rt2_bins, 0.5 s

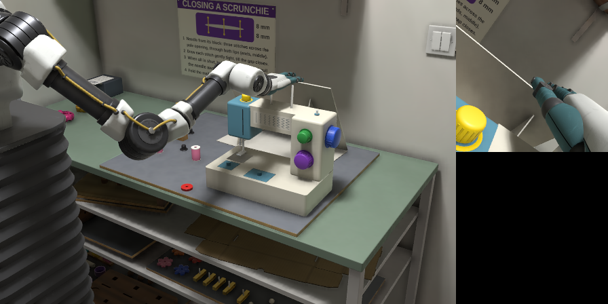R 621 -463 1047, 47 1 -88, 88 3 47, 29, tips 56 104 74, 27 143 98, 4 153 102, -17 142 101, -40 123 85. Base. Camera -639 -1194 1570, 73 53 -42, 58 -82 -2

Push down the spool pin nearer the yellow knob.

0 127 129 119 128 127 128 175 128 128 128 128 127 128 128 128 128 128 128 128 128 128 128 128 128 128
